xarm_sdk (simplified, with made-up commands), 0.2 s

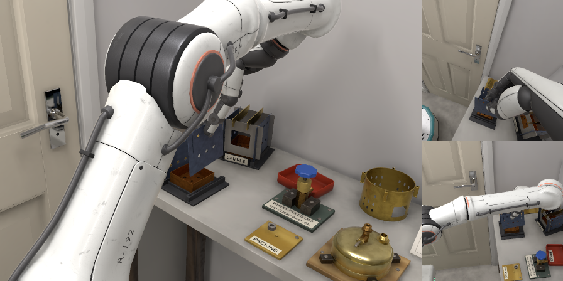R 578 264 149, -32 0 -95, 1 100 0, 0, tips 21 58 176, 34 74 178, 8 76 177, -14 60 80, -31 59 72. Base. Camera -27 -287 523, 67 59 -45, 68 -73 5
arm.set_servo_cartesian([577.6, 264.1, 148.6, -180.0, -18.5, 179.3])
arm.set_gripper_position(0)
arm.move_thumb(21.0, 58.3, 176.2)
arm.move_index(34.2, 74.2, 178.1)
arm.move_middle(8.4, 75.9, 176.8)
arm.move_ring(-14.4, 60.4, 79.9)
arm.move_little(-31.0, 59.3, 72.1)
base.move(0.0, 0.0, 0.0)

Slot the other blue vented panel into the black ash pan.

arm.set_servo_cartesian([577.3, 263.1, 125.5, -179.9, -18.6, 179.7])
arm.set_gripper_position(3)
arm.move_thumb(24.3, 83.9, 165.8)
arm.move_index(30.5, 60.7, 172.4)
arm.move_middle(7.7, 66.2, 171.3)
arm.move_ring(-14.8, 60.8, 79.6)
arm.move_little(-30.4, 59.2, 72.0)
